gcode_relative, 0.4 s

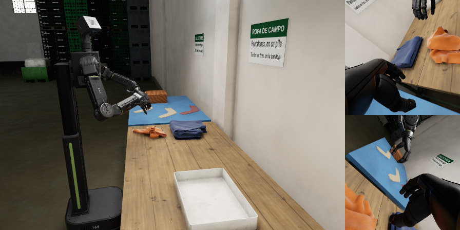R 442 -23 991, 36 25 -90, 26 90 35, 45, tips 12 10 105, 17 68 105, 3 69 105, -10 69 102, -23 71 92. L 464 257 984, 16 -9 -98, -67 73 -18, 45, tips 12 -10 105, 18 -69 105, 4 -68 106, -11 -69 102, -24 -71 92. Base. Camera 171 -1806 1470, 25 93 -28, 96 -26 -1

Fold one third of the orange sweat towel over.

T1 G91 G1 X11.6 Y5.0 Z-6.7 A-2.0 B3.3 C-5.1 S45.5
T2 G91 G1 X-2.3 Y-26.0 Z-8.7 A3.5 B6.9 C8.6 S45.5
